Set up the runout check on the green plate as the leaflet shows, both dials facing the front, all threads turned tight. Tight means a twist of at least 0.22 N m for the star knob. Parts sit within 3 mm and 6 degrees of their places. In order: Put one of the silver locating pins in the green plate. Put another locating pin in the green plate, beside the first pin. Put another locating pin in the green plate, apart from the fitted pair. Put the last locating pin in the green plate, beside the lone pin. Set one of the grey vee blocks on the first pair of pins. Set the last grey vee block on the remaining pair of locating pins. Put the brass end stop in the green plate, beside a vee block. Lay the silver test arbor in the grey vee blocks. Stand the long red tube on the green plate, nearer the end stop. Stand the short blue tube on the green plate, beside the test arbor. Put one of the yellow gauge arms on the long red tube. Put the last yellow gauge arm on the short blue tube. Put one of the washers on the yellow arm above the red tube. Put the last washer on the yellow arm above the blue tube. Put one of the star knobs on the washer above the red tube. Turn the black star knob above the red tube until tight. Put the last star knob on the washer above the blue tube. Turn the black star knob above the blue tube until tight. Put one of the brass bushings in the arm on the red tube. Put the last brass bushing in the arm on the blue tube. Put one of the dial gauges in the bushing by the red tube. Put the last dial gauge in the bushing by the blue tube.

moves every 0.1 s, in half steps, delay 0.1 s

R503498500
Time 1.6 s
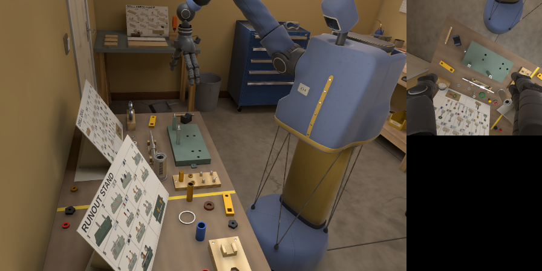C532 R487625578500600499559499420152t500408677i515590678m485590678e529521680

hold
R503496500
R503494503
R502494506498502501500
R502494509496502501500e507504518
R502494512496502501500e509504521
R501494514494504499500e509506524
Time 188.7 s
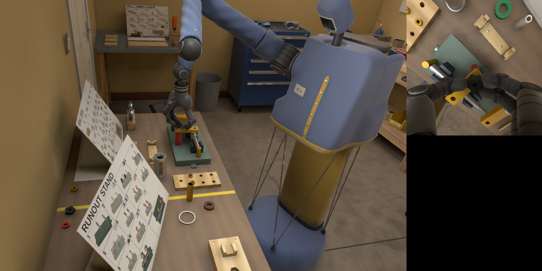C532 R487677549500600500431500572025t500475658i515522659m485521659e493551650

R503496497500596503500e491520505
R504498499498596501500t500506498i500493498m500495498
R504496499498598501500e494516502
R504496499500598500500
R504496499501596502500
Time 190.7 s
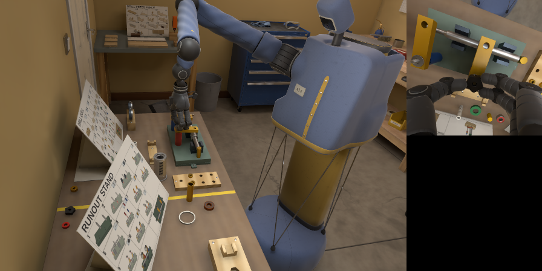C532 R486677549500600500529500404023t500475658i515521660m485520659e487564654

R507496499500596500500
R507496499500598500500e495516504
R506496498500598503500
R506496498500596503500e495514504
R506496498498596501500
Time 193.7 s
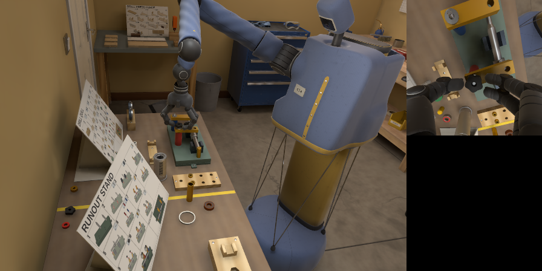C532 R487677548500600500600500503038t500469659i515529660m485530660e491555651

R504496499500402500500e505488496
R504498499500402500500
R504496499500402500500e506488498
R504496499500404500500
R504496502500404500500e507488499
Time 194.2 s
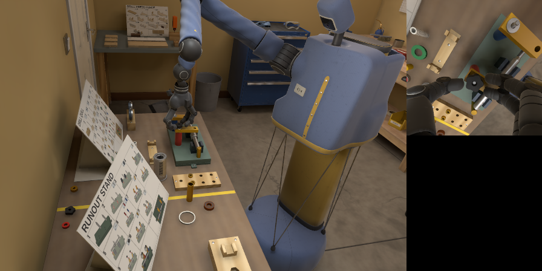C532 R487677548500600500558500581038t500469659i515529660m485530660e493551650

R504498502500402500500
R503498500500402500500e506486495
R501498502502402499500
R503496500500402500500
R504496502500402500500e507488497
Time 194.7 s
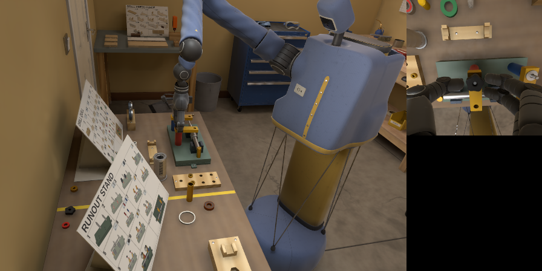C532 R487677548500600500462500592038t500469659i515529660m485530660e495547648

R504496502500402500500
R503496500500402500500e509484492
R501498502502404499500t500501500m500499500
R501496502502404499500t500503499i500498499m500498499
R503498500500404500500t500501500i500499500m500499500e508486494
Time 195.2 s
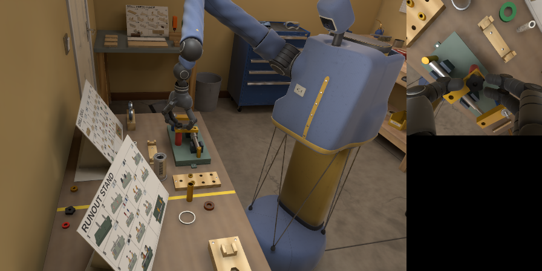C532 R487677549500600500403500526036t500470658i515529660m485529660e498542646

R502496499500434500500t500503499i500498499m500498499
Rt500505499i500496499m500496499
R503496500500496500500t500500501i500499500m500499500
R503498500t500500501i500499501m500499501
Rt500503501i500496501m500496501
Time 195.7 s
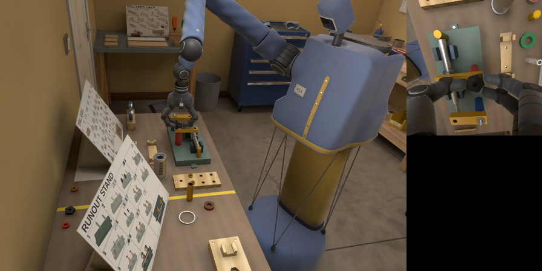C532 R487677549500600500400500496031t500473658i515526659m485526659e499540646

hold
Rt500504500i500495500m500495500
Rt500501498i500499499m500500499
Rt500503497i500497498m500498498
R503498500500502500500t500506496i500495497m500496497
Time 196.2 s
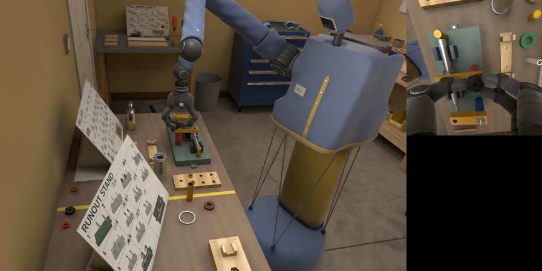C532 R487677549500600500400500497025t500475658i515523660m485522659e499540646

R503496500498532501500e486526511
R504496499500570503500t500507498i500494498m500496499
R504496499500590500500m500496499
R503496497500594500500i500494498
R503496497498594501500e491522508
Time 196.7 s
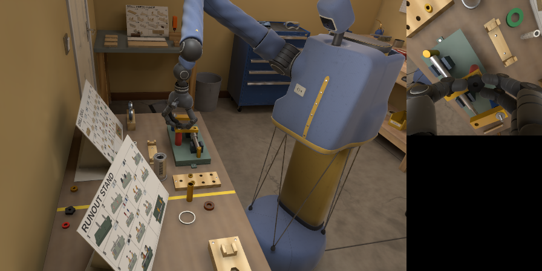C532 R487677548500600500416500554024t500476658i515523660m485522659e495546648

R504496499498594501500m500496499
R504496499500596500500
R503498500500596500500e491518505
R504496499501594502500
R504496499500594503500
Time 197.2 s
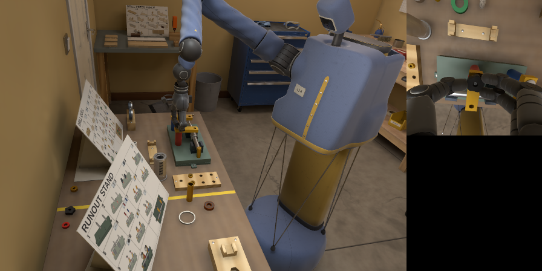C532 R487677548500600500498500600023t500476659i515523660m485521659e493550649

R504498499498594501500e491522508
R504496499498596501500
R504496499500596500500
R504496499500594500500e493518503
R506498501501594502500
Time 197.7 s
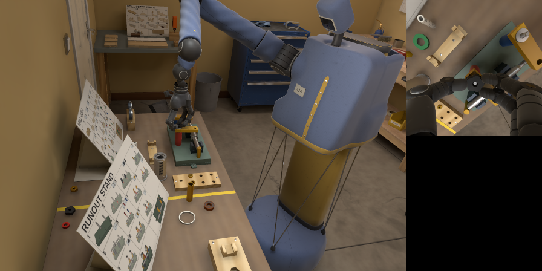C532 R487677548500600500577500564023t500476659i515522660m485521659e491554651

R506496501500594503500e493516503
R504496499498594501500
R504496499498594501500e494516505
R504496499500594500500
R506496498500594500500e493516501
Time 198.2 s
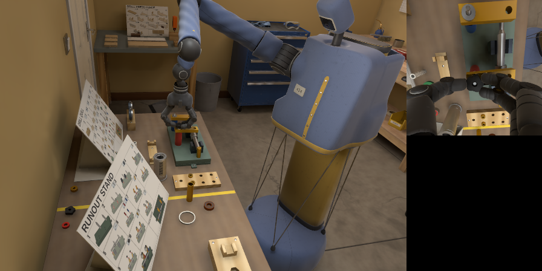C532 R486677548500600500600500490023t500475659i515522660m485520659e490558652

R504496499500596500500
R504496499500596503500e494516502
R506496498500594503500
R506496498500594500500e494516502
R506496498500594500500
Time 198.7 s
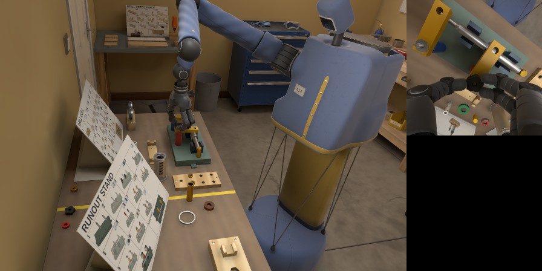C532 R486677549500600500555500416023t500475659i515522660m485520659e488562653

R506496498498594501500e495514504
R506496498498594501500
R506496498500596500500t500508496m500498500
R506496498500594500500e496514501
R506496498498594501500
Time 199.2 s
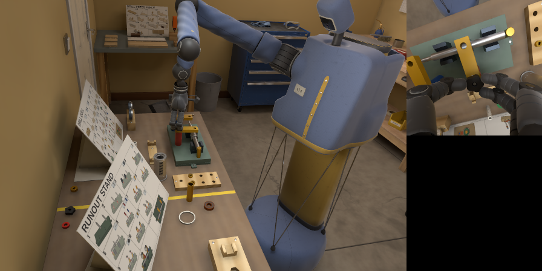C532 R486677549500600500461500408023t500475659i515522660m485521660e487565654

R506496498500594503500e495514504
R506496498500594500500
R505496496500592500500e496510501
R505496496500562500500
R505496496501524502500
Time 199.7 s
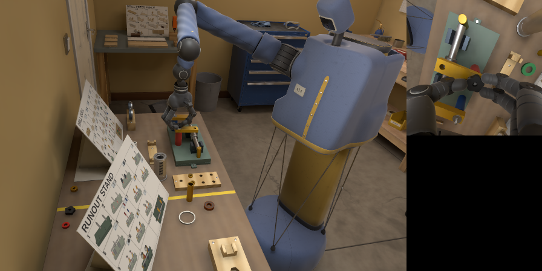C532 R487677549500600500410500455023t500476659i515522660m485521660e486567654

hold
R503496497500500500500
Rt500506497m500497499
R503496497500496500500t500503499i500498499m500499500e501496502
R503498497500490500500t500499500i500501500m500501500e504488499
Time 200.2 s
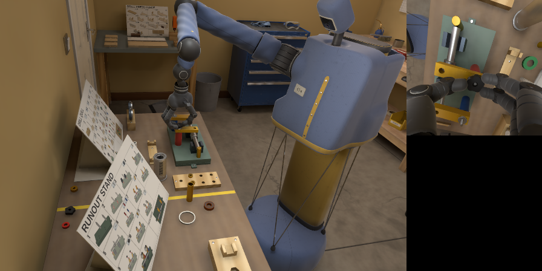C532 R487677549500600500410500457024t500476659i515523660m485521660e487567654

R503498497500478500500t500498500i500502500m500502500e510474497
R503498497500462500500t500497500i500503500m500503500
R503496497500438500500t500496500i500504500m500504500e504486499
R500498500500416500500t500494500i500505500m500507500
R500498500500406500500t500496500m500506500e504490499
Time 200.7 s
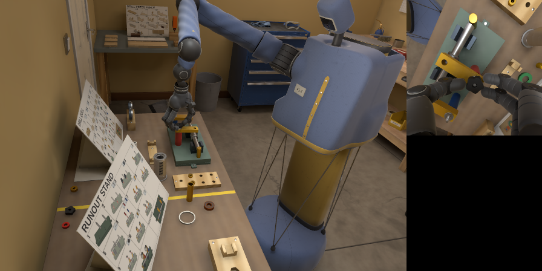C532 R487678549500600500438500421034t500470659i515528660m485526660e488562653

R502498499502404499500t500499500m500503500
R503496497502404499500e503490495
R503496497500404500500
R502496499500404500500e504490499
R503496500500408500500
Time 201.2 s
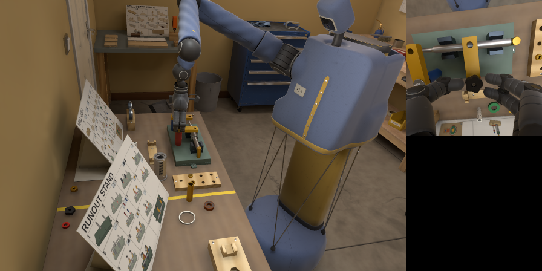C532 R486678548500600500532500405038t500469659i515530660m485530660e490558652

R503496497500410500500
R503498497500410500500
R503498497502406499500
R504496499503404500500
R504496499500404500500e503492497
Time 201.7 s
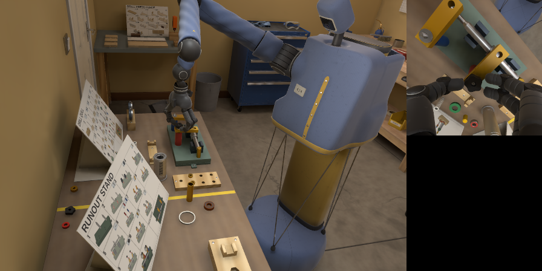C532 R487677548500600500590500456038t500469659i515530660m485530660e490556651

R504498499500404500500
R503498500500404500500e505490496
R503496500500404500500
R504496499500404500500e506488498
R504498499500404500500
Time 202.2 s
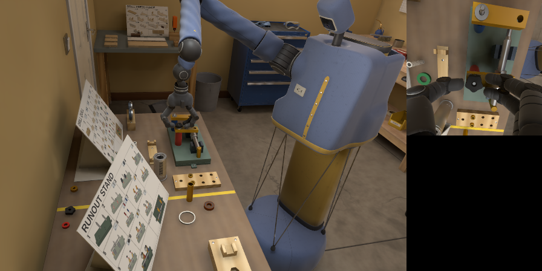C532 R487678548500600500590500543038t500469659i515530660m485530660e492552650

R504496499502404499500e506486495
R504496502502404499500
R503496500500404500500e507486497
R504498502500404500500
R503496500500404500500e506486495
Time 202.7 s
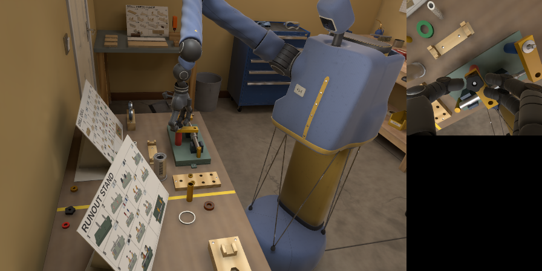C532 R487678548500600500521500598038t500469659i515530660m485530660e494548648

R503496500500404500500
R504496502500404500500
R504498502500404500500e506488495
R503498500500406500500
R503496500500406500500e509484492
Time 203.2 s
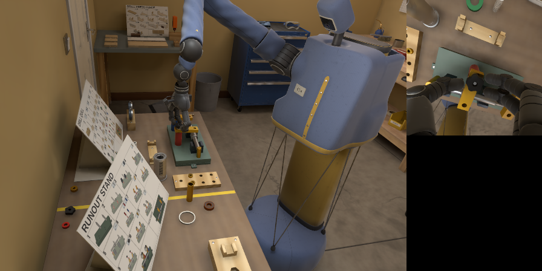C532 R487678548499600500436500577038t500469659i515530660m485530660e497543647

R503496500502404499500t500502500
R501496502502404499500t500504499i500498499m500498499
R501498502500406500500t500501500i500498500m500498500e508486494
R501498502500436500500t500502499i500498499m500498499
R503496500500474500500t500504499i500497499m500496499
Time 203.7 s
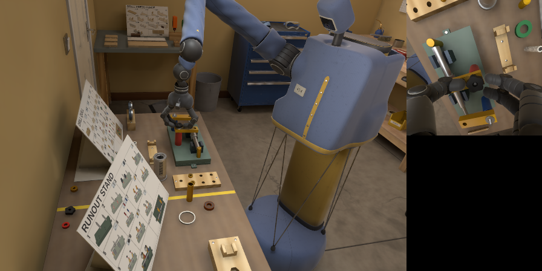C532 R487678549500600500400500507034t500472658i515528660m485528660e499538645

Rt500499500i500499500m500499500
Rt500500501i500499501m500498501
Rt500498501i500496501m500496501
Rm500495500
Ri500495500m500495500
